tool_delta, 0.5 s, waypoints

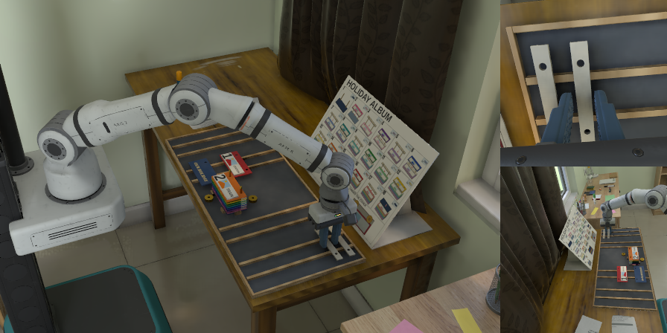R 209 1082 1121, 0 100 0, -92 -1 -40, 22. Camera 1112, 0 60 80, 100 -1 0

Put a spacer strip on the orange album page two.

R500500500500500500478
